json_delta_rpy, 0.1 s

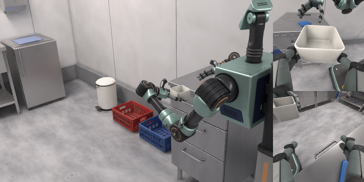R 525 -251 94, 47 65 -60, 83 -55 5, 116, tips 0 -67 146, 12 67 147, -12 66 147. L 511 -1 80, -17 -89 -43, -98 19 0, 84, tips 0 52 145, 12 -49 146, -12 -49 146. Camera -590 1101 809, 74 -55 -40, -62 -79 -6

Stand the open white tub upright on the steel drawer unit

{"right": {"position": {"x": -4.8, "y": 22.2, "z": 4.6}, "rotation": {"roll": 0.8, "pitch": 0.2, "yaw": 3.6}}, "left": {"grip": 0.55}}
